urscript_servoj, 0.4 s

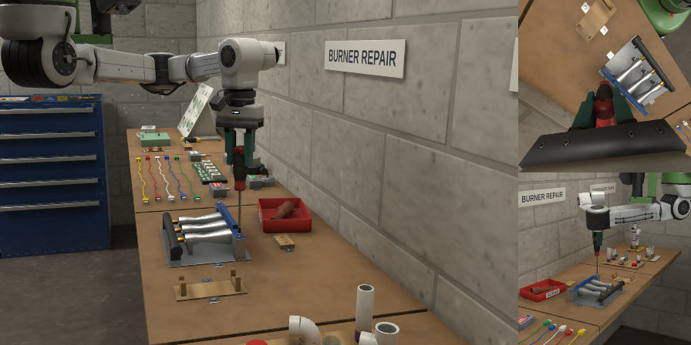R joints -54 83 84 113 -86 -98 -115, 724 -15 236, 0 0 -100, -83 55 0, 31. Torso joints 474. Base. Camera 476 -1125 481, 25 94 -23, 97 -25 1
servoj([-0.9441, 1.4491, 1.4607, 1.9759, -1.5036, -1.7180, -2.0074])
rq_move(171)
set_torso([0.474])
set_base([0.000, 0.000, 0.0000])

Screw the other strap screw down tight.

servoj([-0.9381, 1.4476, 1.4678, 1.9766, -1.4989, -1.7178, -1.0278])
rq_move(254)
